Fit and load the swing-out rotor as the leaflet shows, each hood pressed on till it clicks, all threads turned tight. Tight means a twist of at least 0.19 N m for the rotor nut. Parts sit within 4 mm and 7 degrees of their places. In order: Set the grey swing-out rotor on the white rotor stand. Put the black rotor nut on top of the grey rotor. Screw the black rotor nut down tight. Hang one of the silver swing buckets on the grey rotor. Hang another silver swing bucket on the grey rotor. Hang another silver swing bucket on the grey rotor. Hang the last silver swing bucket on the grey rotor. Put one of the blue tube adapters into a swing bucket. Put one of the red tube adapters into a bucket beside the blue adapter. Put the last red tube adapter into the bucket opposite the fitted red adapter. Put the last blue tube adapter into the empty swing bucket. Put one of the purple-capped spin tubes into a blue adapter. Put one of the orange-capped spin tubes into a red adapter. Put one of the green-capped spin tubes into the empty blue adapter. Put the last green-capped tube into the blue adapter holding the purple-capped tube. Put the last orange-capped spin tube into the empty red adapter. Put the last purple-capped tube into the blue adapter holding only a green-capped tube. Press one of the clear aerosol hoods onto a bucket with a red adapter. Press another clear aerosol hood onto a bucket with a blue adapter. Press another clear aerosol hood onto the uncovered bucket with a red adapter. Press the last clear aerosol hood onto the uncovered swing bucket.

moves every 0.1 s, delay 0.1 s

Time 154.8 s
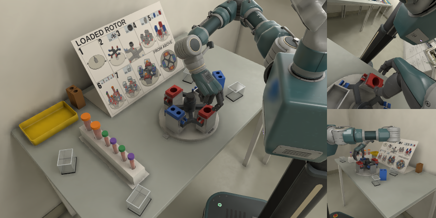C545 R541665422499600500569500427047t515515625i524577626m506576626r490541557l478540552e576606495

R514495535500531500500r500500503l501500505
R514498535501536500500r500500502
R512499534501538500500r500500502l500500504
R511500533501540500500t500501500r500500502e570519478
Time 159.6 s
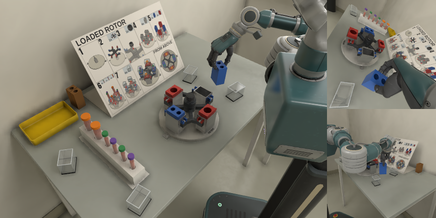C545 R559659477500600500407500464033t515521624i524569625m506570625r491540559l479540553e656622465

R473463464500479499500l500501498e466492536
R469477457500479499500r499501499e460491537
R467489454499481500500
R471501460499486500500
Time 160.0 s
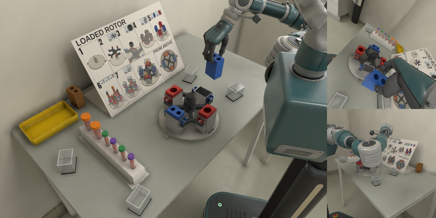C545 R549646464500600501420501440033t515521624i524569625m506570625r490541557l479541552e645620477

R478509469500490500500t502526493r500501499l500501499
R488514481500494501500
R496515491
R500510498
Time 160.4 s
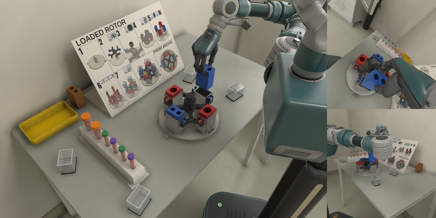C545 R539650451500600500431500428033t515521624i524569625m506570625r490542556l478542551e632616486

R501504499
hold
hold
R500499499
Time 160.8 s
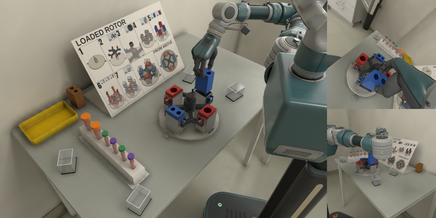C545 R539652451500600500431500428033t515521624i524569625m506570625r490542556l478542551e633616485

hold
hold
hold
hold
